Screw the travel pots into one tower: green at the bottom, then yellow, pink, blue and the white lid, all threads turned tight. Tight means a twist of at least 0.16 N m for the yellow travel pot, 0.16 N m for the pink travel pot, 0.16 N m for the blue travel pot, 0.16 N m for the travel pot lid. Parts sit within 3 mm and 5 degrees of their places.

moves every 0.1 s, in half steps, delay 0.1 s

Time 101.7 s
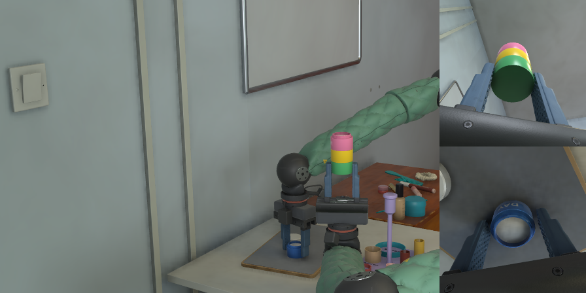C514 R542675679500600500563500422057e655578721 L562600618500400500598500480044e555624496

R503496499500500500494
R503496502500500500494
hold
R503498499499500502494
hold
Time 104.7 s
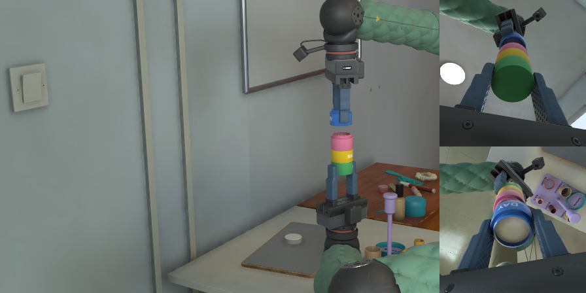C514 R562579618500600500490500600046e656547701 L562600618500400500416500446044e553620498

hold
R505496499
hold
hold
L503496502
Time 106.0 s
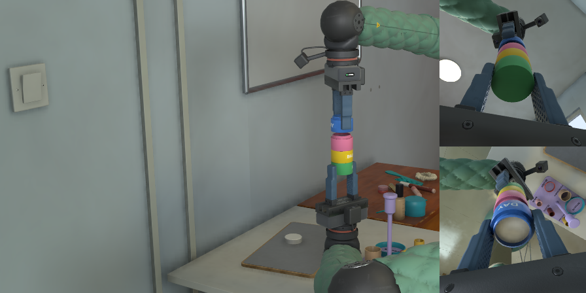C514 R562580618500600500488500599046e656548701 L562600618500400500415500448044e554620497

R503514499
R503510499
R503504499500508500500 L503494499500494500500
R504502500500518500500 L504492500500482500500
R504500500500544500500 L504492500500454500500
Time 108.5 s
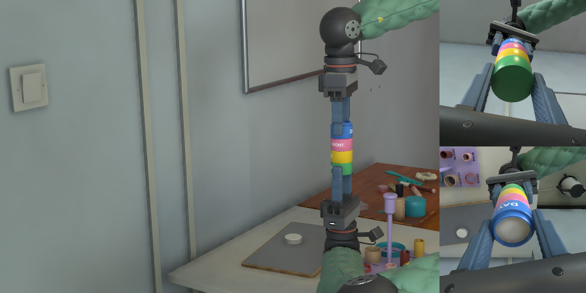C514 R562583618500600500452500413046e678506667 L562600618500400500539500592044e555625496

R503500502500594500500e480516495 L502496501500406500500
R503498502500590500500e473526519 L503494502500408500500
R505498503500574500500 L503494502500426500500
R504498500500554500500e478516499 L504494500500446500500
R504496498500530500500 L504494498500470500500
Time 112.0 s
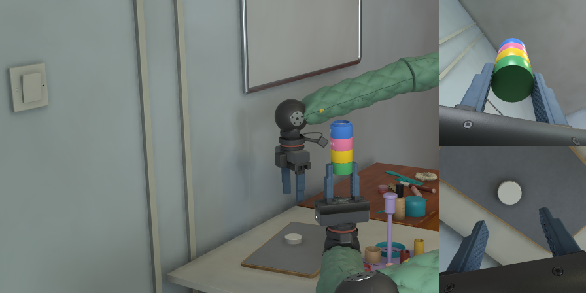C514 R543649703501600500544499410062e666564727 L562600618500400500600500510044e555624496

R502602504502462501500 L503494499500550500500
R503572499500476500500 L503496499500532500500
R502536501499488502500 L504494500500518500500
R502512501 L504496500
hold
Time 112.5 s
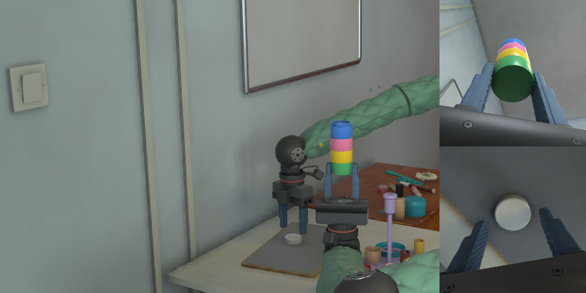C514 R543670704500600500565500424062e663578730 L562600618500400500597500476044e555624496

hold
R503496499
hold
R503496499
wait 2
R501504498500500500495
R501512498
R501520498
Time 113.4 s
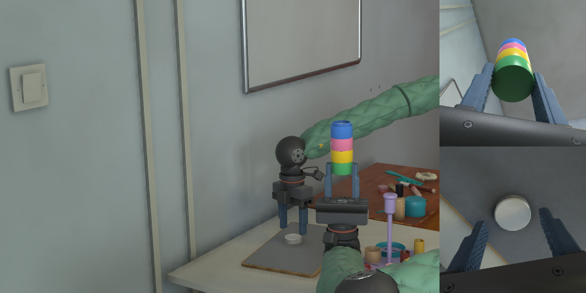C514 R543671703500600499565500424062e662579730 L562600618500400500597500476044e555624496

R503522499
R503520499
R503514499
R503506499
hold
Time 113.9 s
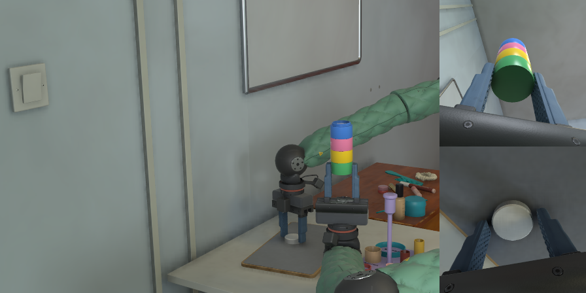C514 R543676703500600500565500424057e662581730 L562600618500400500597500476044e555624496

hold
hold
R502498501
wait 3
R503496499500500500494
hold
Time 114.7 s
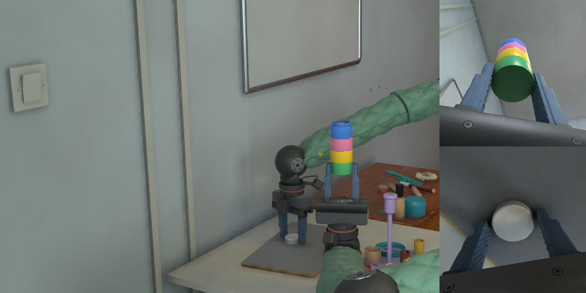C514 R542676704500600500565500424057e662582730 L562600618500400500597500477044e555624496

hold
R504496500502500501494
hold
R503496499500500500494
hold
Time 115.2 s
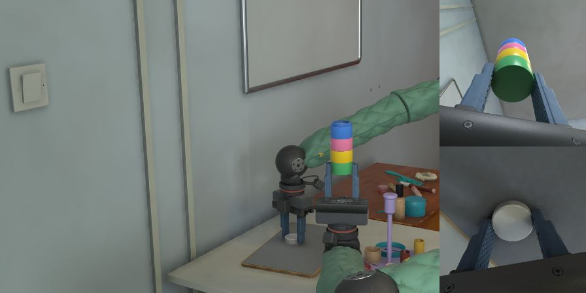C514 R543676703500600500565500424046e662581730 L562600618500400500597500477044e555624496

hold
R503494499
R504474500 L504494500499506502500
R504450500 L504494500499516502500
R504414498500492500500 L503494499502528501500e495498509
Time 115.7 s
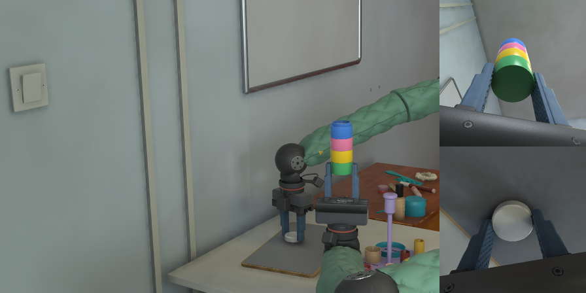C514 R543673703500600500565500424046e662581730 L562600618500400501596500474044e555624495

R504386493500482500500e500460484 L503496499500540500500
R506364482500464500500 L504496500500554500500
R509356473500450500500 L504496500500562500500
R511352460500434500500 L502496501500566500500e495496513
R514358452500426500500 L502496501500566500500
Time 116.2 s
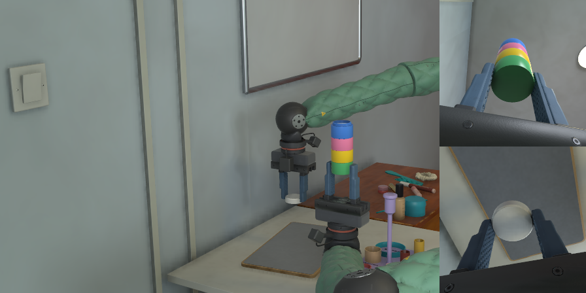C514 R544639698500600500587500451046e667565728 L562600618500400500573500431044e554622496

R516362440500420500500 L504496500500568500500
R517366431500420500500e491464467 L504496500500568500500
R520374422500420500500e487464462 L503494499500566500500
R522374414500420500500e485466459 L503494499500568500500
R525382406500418500500e478474457 L503496499500568500500e497496510
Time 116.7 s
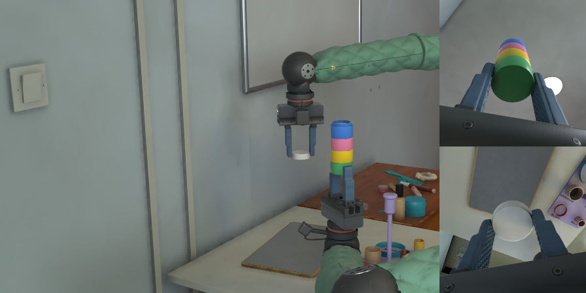C514 R548607680499600500598500519046e669552723 L562600618500400500522500402044e554622496

R524388398500418500500e476476454 L503496502500568500500
R526398392501420498500 L503496502499568502500
R528404389501422498500 L504496500499566502500
R530412381498420499500 L503496499500568500500
R531420379498422499500 L503494499500566500500e496494507
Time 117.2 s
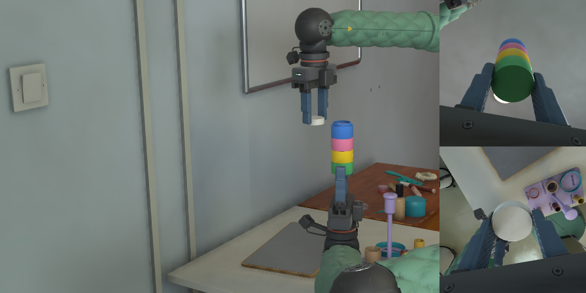C514 R553583655500600501567500574046e666545714 L562600618500400500468500405044e554621497

R531432375500422500500 L503494502500566500500
R533442369500420500500e461490431 L503496502500566500500
R530470381500428500500 L503496499500560500500
R527492398498438499500 L503496499499550502500
R518518437498456499500 L504496500499534502500
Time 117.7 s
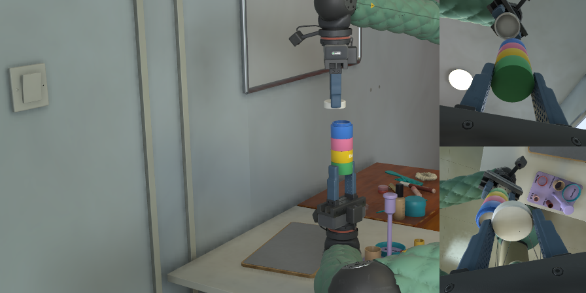C514 R560570624500600501507499600046e660541700 L562600617500400500423500437044e554620497

R511528469500472500500 L503496502500522500500
R505520491500488500500 L503494502500512500500
R504506498
hold
hold
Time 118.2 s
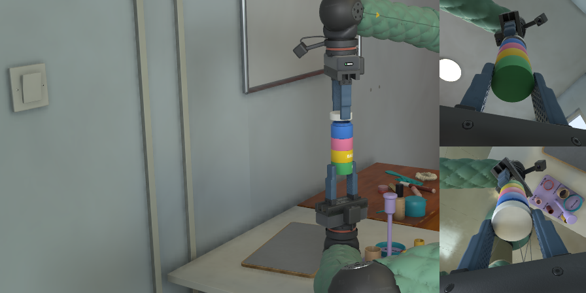C514 R562575618500600500489500599046e656544698 L562600618500400500414500448044e554620497

R506504501
R505510503
R505512503
R504508500 L503496502500498500500
R504504500499506502500 L504496500500492500500
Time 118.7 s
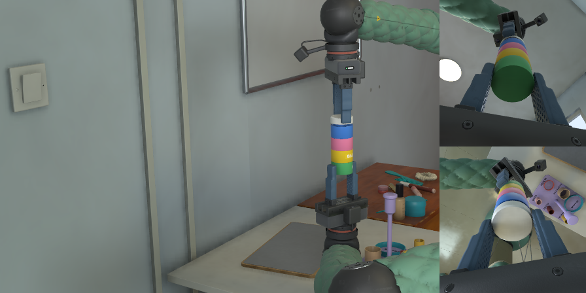C514 R562577618500600500489500599046e656545699 L562600618500400500415500448044e554620497

R503502499500518500500 L503494499500482500500
R503500499500544500500e499490486 L503492499500456500500e498498503
R504498498500572500500 L503492499500428500500e499502502
R504498500500596500500 L504492500500404500500e499504502
R503498499500608500500 L504494500500392500500e500510504
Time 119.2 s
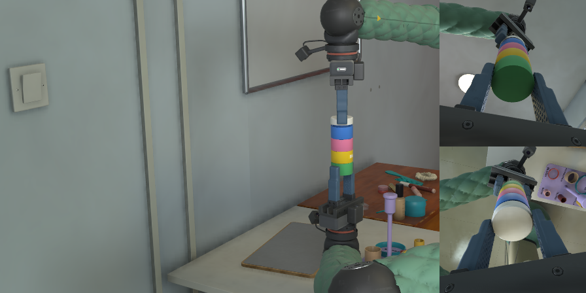C514 R562577618500600500526500597046e658542698 L562600618501400500440500420044e554620497

R503498499500616500500 L503494502500384500500
R503498499500616500500e511464469 L503494499500384500500e498508503
R503498499499618502500 L503494499500382500500
R503496499501618503500 L504494500500382500500e500508504
R503498499502616501500 L504496500502384501500
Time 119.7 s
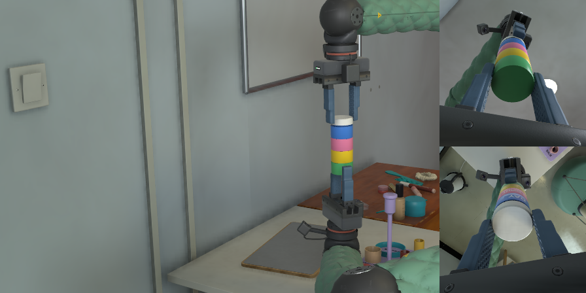C514 R562577617500600500596500529046e664531693 L562600618500400501536500407044e554621496

R502498501500618500500e512464456 L502494501502384501500e499506506
R502498501499616502500 L502496501500384500500
R503496502499618502500 L504494500500382500500e500508504
R504498500500616500500 L504494500502384501500
R503498502500616500500e509466441 L503496499502384501500e499506506
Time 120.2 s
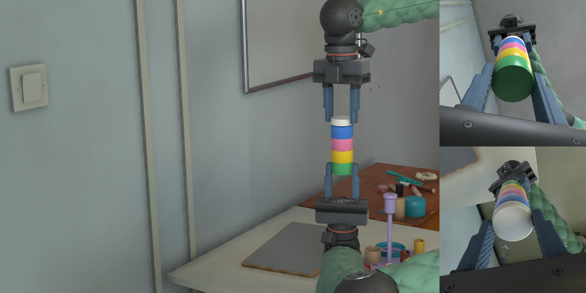C514 R562578617500600499574500433046e671519684 L562600618500400501598500483044e554623496

R503498502502616501500 L502496501502384501500
R503496502500614500500 L503494499500384500500
R503498502500616500500e507472432 L504494500500382500500e500508504
R503498502500616500500 L503496502500384500500
R504496500503614499500 L503494499502386501500
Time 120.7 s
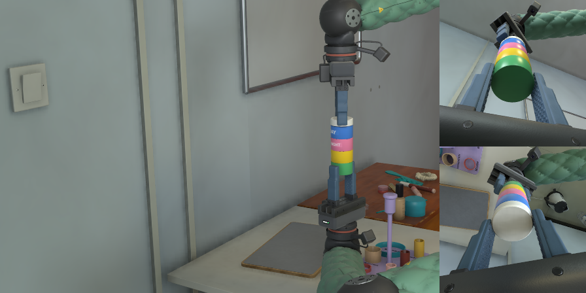C514 R561578618500600499481499402046e678508670 L562600618500400501566501575044e555625495

R504498500502608501500e495494449 L503496499502390501500e500508504
R503498502500600500500e487504474 L503496499500400500500
R504498505500596500500e478516506 L503496502500404500500
R505498503500590500500e469528530 L503496502500410500500
R505498503501572498500e472528525 L503496502500428500500
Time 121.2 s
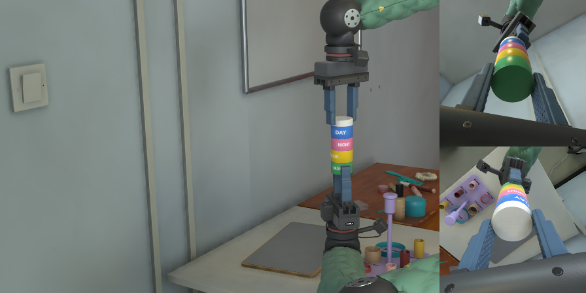C514 R562578618499600500411499455046e681503661 L562600618500400500480500598044e555626496

R504498500501554498500 L503496499500448500500
R504496498500532500500 L502494497499468502500
hold
hold
hold
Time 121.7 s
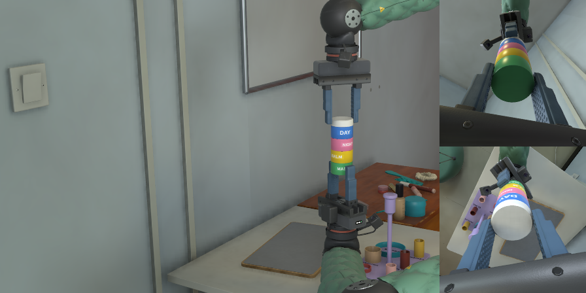C514 R562578618500600500401500486046e681504663 L562600617500400500450500587044e555627495

hold
L503496502
R505496499500504500500 L504496500500496500500
R505496499500510500500e479516504 L504496500500490500500
R504496500500514500500e476520509 L504496500500486500500
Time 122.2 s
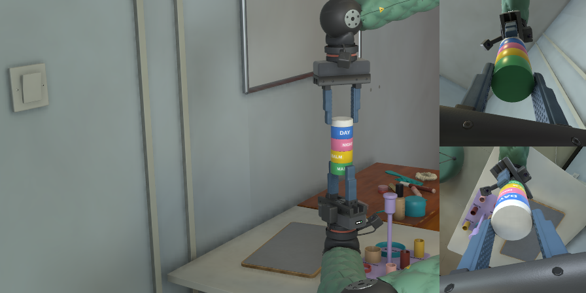C514 R562578618500600500401500487046e681504663 L562600618500400499449499586044e555627496

hold
hold
R503496499500504500500
L503494499
hold
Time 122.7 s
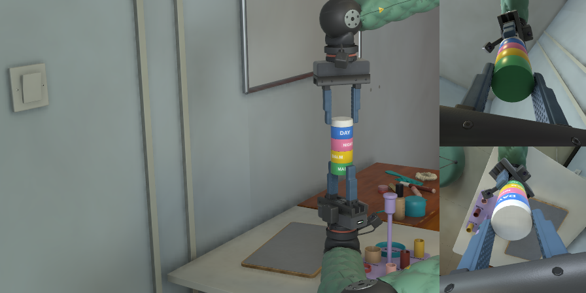C514 R562578618500600500400500493046e680505665 L562600618500400500445500584044e555627496

R504496500 L503496502499498502522
L503496502
hold
hold
R503490499
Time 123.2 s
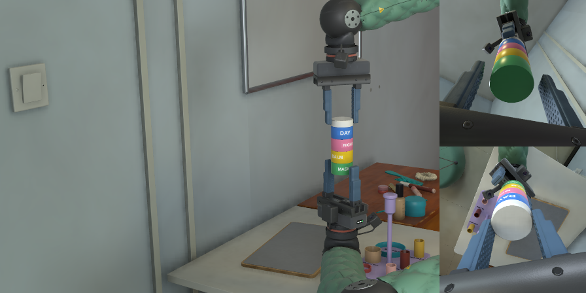C514 R562578618500600500400500494046e680505664 L562600618500400500445500583066e555627496

R504476500
R504460505
R505444515
R505442535
R504462572
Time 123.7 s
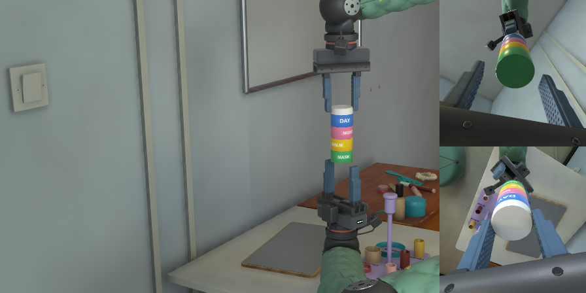C514 R562570620500600500400500493046e681504664 L562600618500400500444500583066e555627496

R506492605
R506520624e498520566
R507536631e499524569
R505550626e495528569
R506558617e490534568
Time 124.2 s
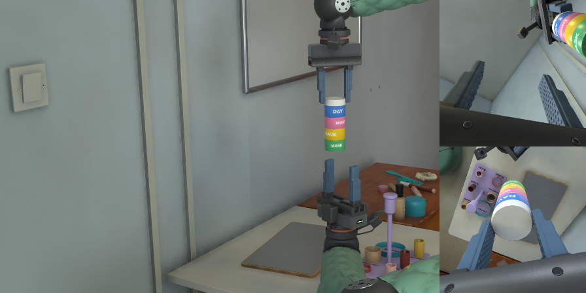C514 R562575651500600500400500493046e686506682 L562600618500400500444500583066e555627496

R507568615e489538567
R507576611e487542566
R507582608e483546562
R506588601e480548558
R506594589e477552556
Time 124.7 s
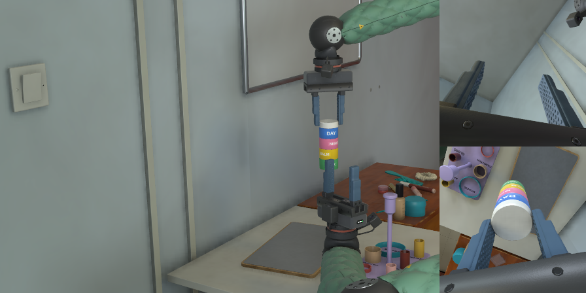C514 R563596679500600500400500494046e687513699 L562600618500400500444500583066e555627495

R506600582e473570574
R504608572e471580578
R504618565e468582567
R505622551e466590566
R505618535e464590558
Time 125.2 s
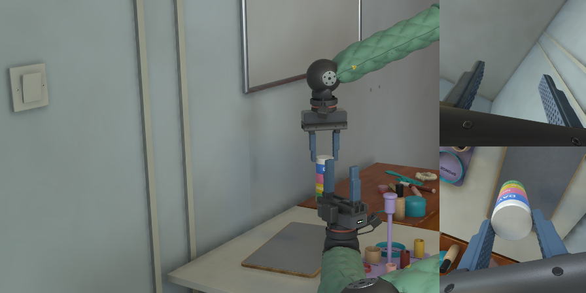C514 R563625697500600500400500493046e683529717 L562600618500400500444500583066e555627495

R503610523e463576539
R504594509e462558517
R503564502e468542507
R504540500e475534504
R503514499e481524501
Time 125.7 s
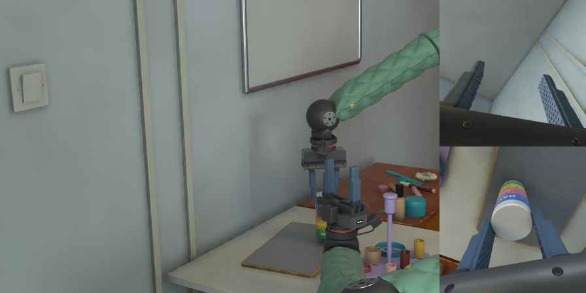C514 R563647700500600500400500494046e678540723 L562600618500400500444500583066e555627495

Re484520500
hold
hold
R503502499
R503508499e485534514
R503510499e485542521
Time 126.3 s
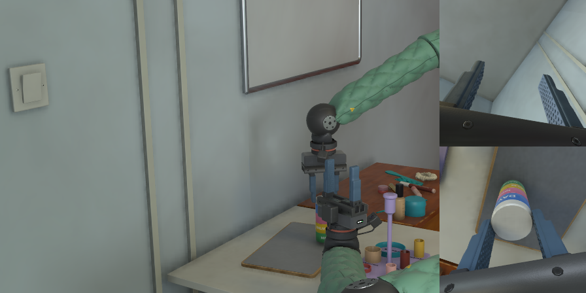C514 R563649700500600500400500494046e678541723 L562600618500400500444500583066e555627495

R503506502e488540521
R503502502
hold
hold
hold
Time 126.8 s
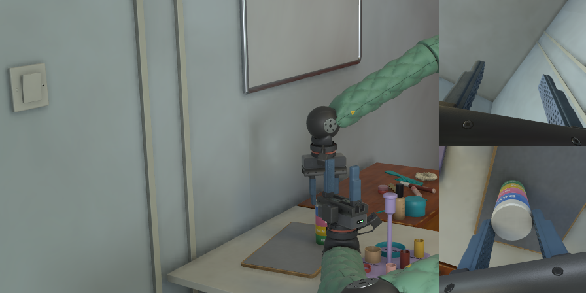C514 R563650700500600500400500494046e678545727 L562600618500400500444500583066e555627495

R503496499
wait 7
R503496499500500500516
hold
hold
hold
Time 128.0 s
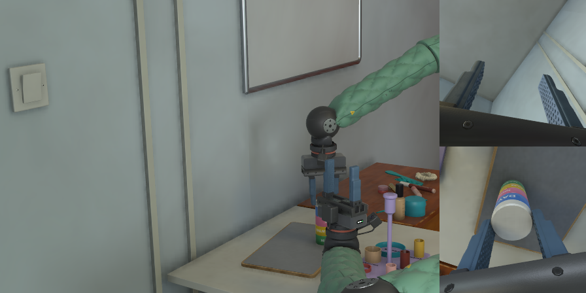C514 R563650700500600500400500494047e678545727 L562600618500400500444500583066e555627495

hold
R503488502
R503474502
R504448500
R503422499
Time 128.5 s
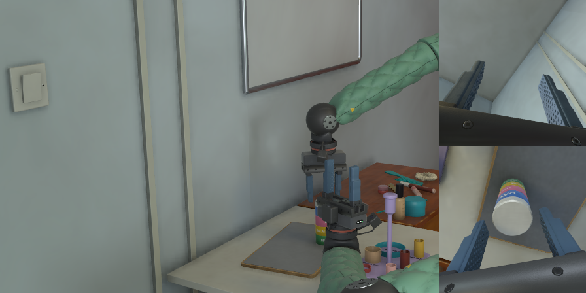C514 R563647700500600500400500494062e679544727 L562600618500400500444500583066e555627495

R503406499
R503402499499498502500
R504420500
R503440502
R502464501
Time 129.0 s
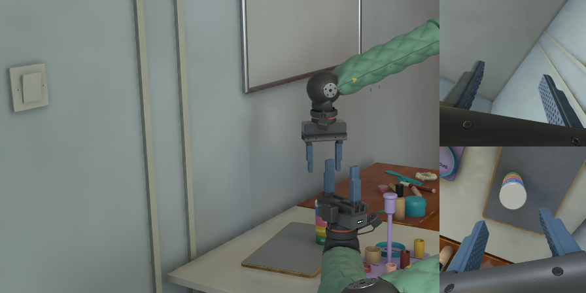C514 R564626700500600500400500493062e684537725 L562600618500400500444500583066e555627495

hold
hold
hold
hold
R504496500
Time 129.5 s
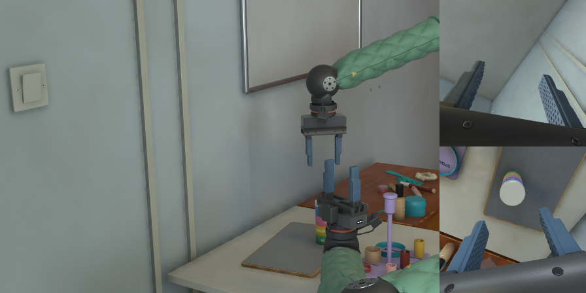C514 R563623700500600500400500493062e685535725 L562600618500400500444500583066e555627495

hold
hold
hold
hold
hold
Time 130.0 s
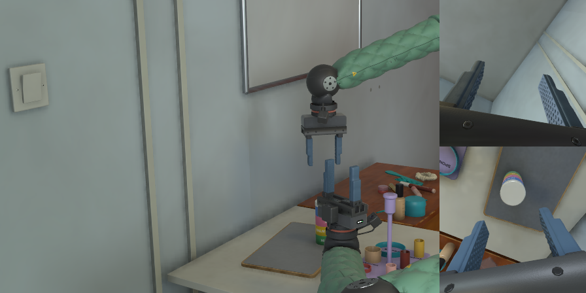C514 R563623700500600500400500493062e685535725 L562600618500400500444500583066e555627495

done
